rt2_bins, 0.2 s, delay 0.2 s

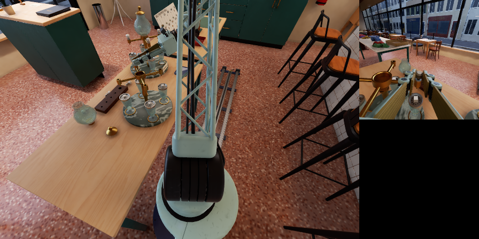R 536 -506 274, 71 62 -35, 63 -77 -8, 22. Base. Camera 9 140 727, 24 -58 -78, -93 -38 0

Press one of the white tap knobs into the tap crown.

0 127 129 132 124 124 128 241 128 128 128
